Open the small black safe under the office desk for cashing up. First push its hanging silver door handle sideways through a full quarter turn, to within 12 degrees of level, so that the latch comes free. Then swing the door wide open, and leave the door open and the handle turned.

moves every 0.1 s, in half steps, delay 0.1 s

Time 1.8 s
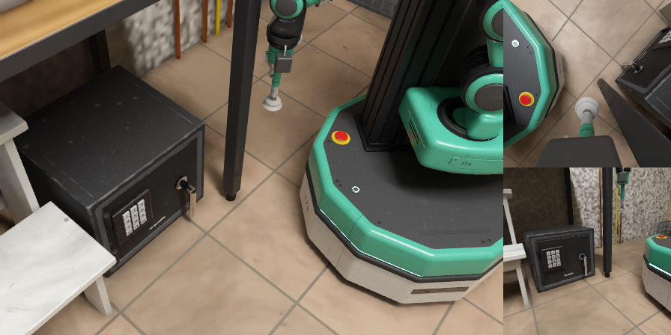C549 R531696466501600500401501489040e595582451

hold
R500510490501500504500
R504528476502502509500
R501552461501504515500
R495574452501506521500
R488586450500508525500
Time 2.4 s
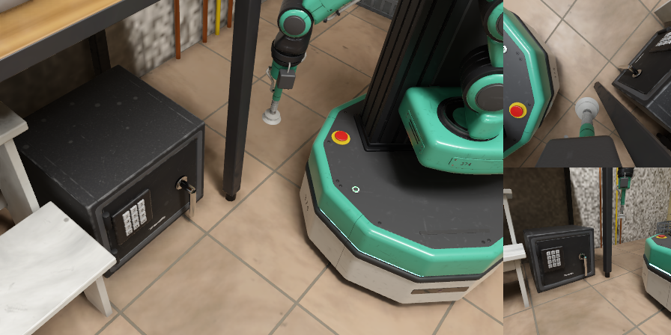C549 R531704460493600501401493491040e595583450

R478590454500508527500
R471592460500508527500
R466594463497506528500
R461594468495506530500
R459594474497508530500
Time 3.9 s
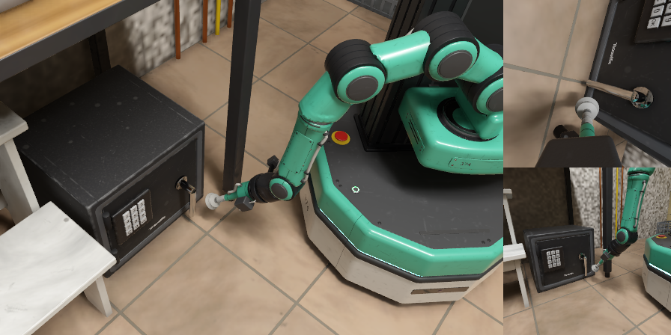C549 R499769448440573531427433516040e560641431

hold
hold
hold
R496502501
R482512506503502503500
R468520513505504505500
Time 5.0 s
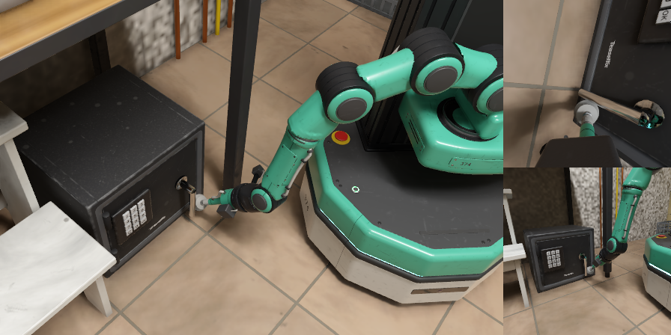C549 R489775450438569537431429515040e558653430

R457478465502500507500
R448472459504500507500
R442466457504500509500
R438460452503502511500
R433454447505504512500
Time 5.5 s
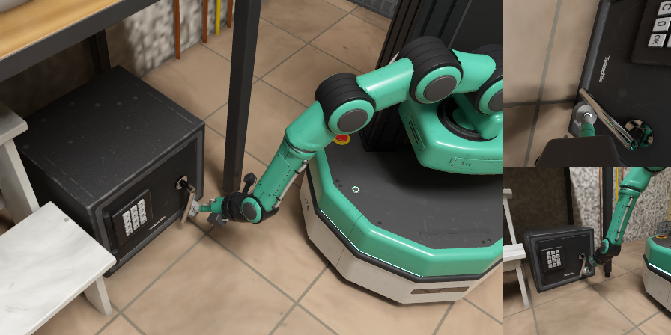C549 R483774444437567540432428513040e558655425

R433446445508504510500
R436440443508504510500
R438430444508506508500
R443422453509508506500
R452414461507508506500
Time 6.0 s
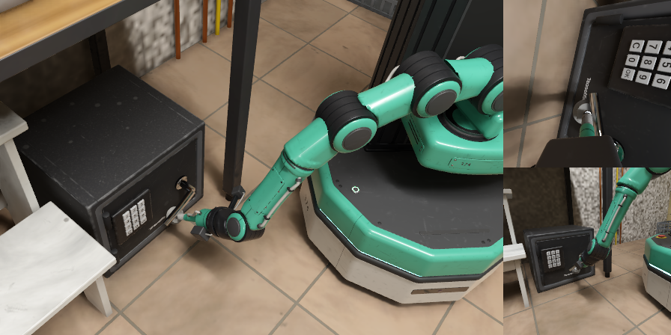C549 R474766433437560549436424511040e559658416

R456414469507506506500
R466424471507506504500
R477438470506506501500
R491458461504504501500
R506474448504504501500
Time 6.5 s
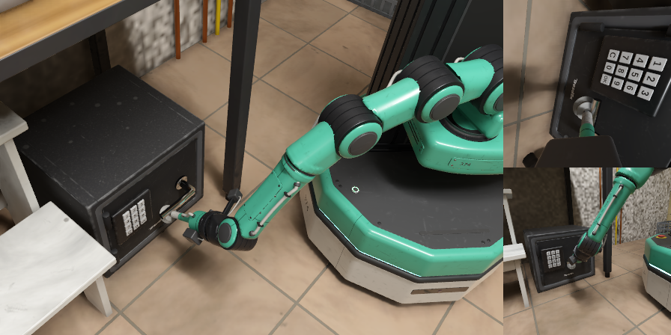C549 R473758430440557556436423510040e560656412

R516482436504502501500
R518486434504502499500
R517488432503502497500
R515488432
R509486436500498498500
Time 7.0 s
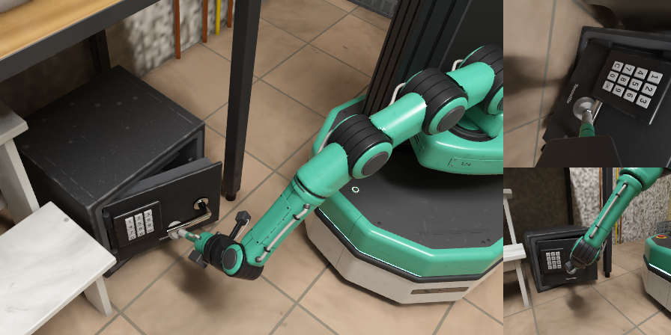C549 R480758415444557561435425510040e565662403

R507486446
R502484466
hold
hold
R509502498498496500500
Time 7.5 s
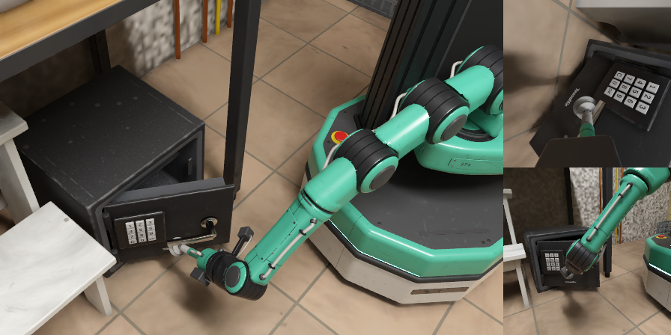C549 R481759408445557561434426510040e567665400

R520520501498494500500
R542534506497490497500
R559536512497488495500
R574516518495488495500
R590498526496490493500
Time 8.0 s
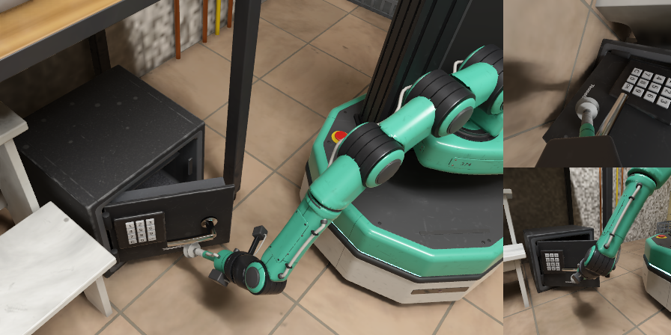C549 R494765410441560554431428506040e568656399

R595480531496490493500
R594472537496492491500
R584462545496492493500
R569458554496492493500
R547454567495492495500
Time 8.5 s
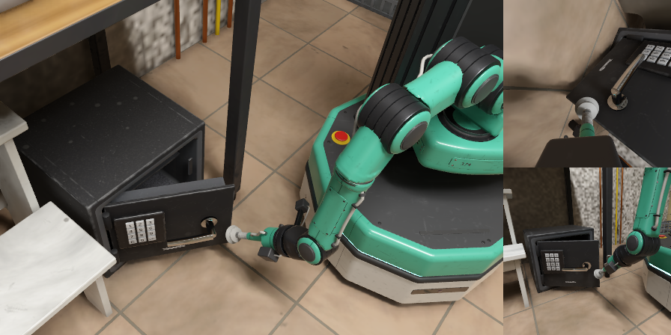C549 R516759420440566546427432502040e571638399

R524452580493492496500
R497454588492490498500
R475456586489490502500
R453458573486488505500
R438460553486486509500
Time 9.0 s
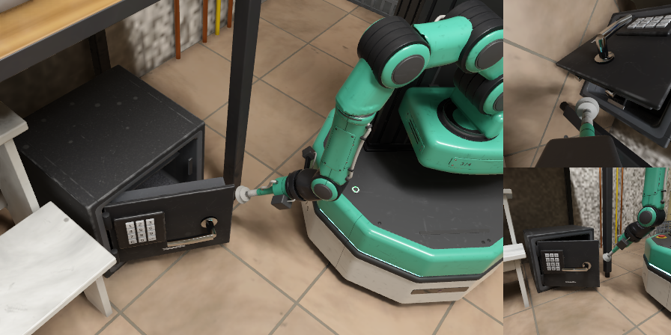C549 R517747441438571534425434502040e569620419

R422458526483482510500
R415458504481480510500
R432466485484480506500
R458476471485480504500
R488486458487482501500
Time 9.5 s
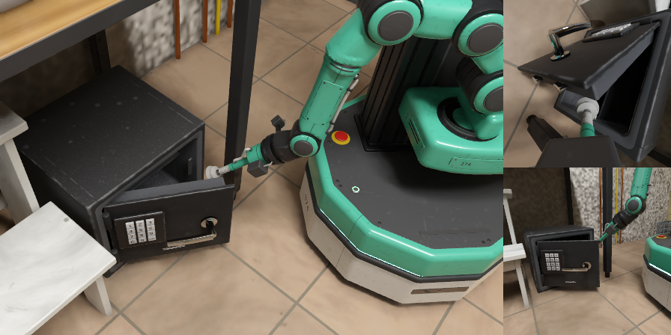C549 R498737444429570511430429500040e569613438

R510496451490486500500
R521498446492488500500
R525498440492490498500
R525498430492492498500
R524498419492490500500
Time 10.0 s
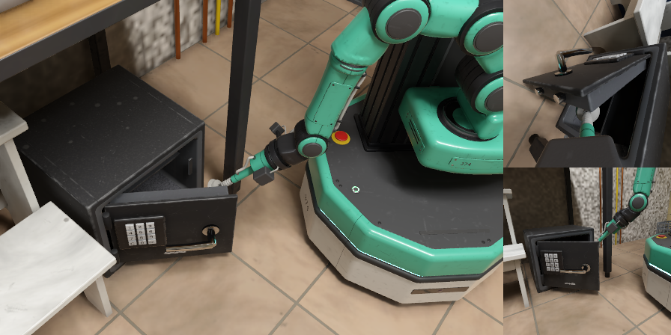C549 R501736430429570497430429499040e571611436

R519498412492490500500
R514498407492490500500
R507498403494490501500
R501498403494490501500
R493498404491492502500
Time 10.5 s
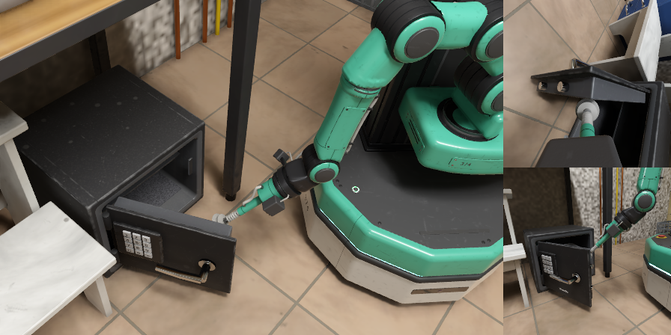C549 R505736403430569485430429497040e574611421

R484496406491492502500
R477496408493492502500
R470496410493492504500
R468496420493494504500
R467496434493496502500
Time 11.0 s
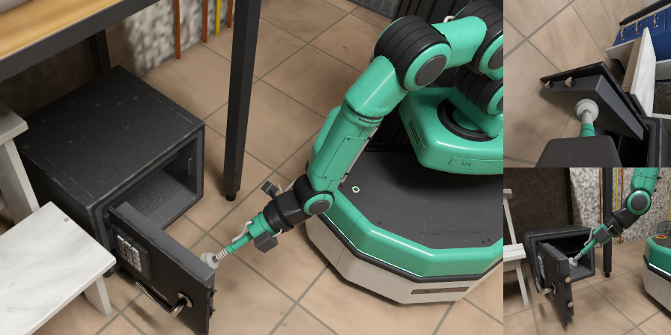C549 R498735379429566476433426498040e574617411

R472496448495496503500
R476496461
R488498481498498501500
hold
hold
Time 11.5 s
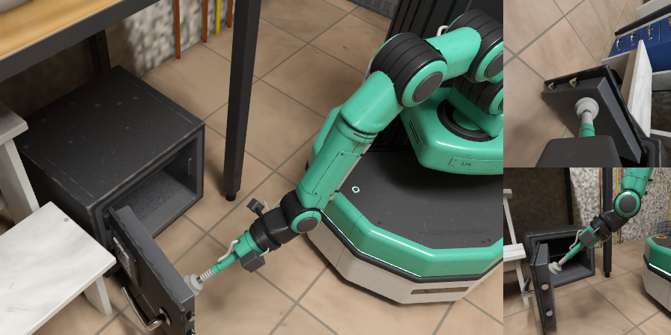C549 R493735370428564472434425499040e573620408

R502498500
R503498503
R512494509
R526488521502500499500
R541478533502502499500
R555472544502502499500
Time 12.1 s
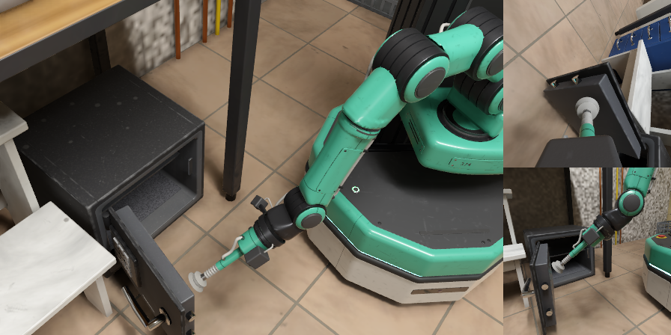C549 R497733373429565473433425498040e576615410

R560472550502502499500
R557472547502502499500
R544480538502502499500
R531486526
R515494514
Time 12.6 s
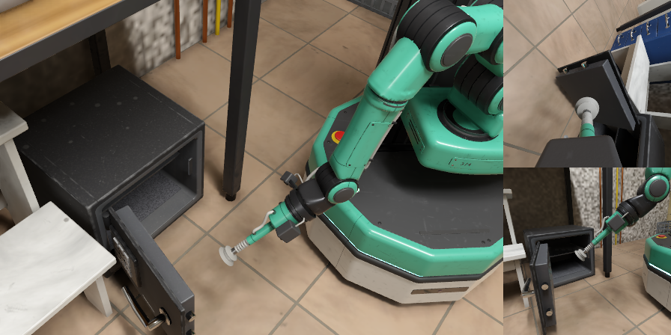C549 R511726385429566475432426498040e582605415

hold
R500500500
hold
hold
hold
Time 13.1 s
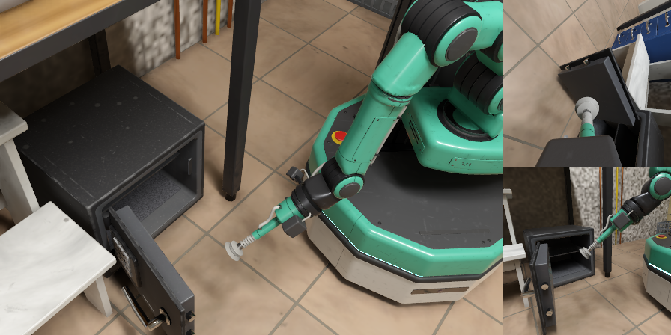C549 R512726386429566476432426498040e582605415

hold
hold
hold
hold
hold
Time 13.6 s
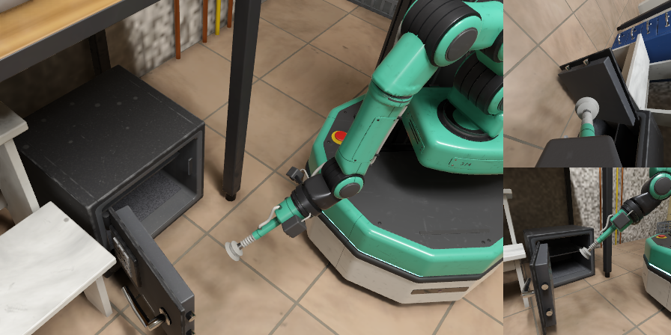C549 R512726386429566476432426498040e582605415

done
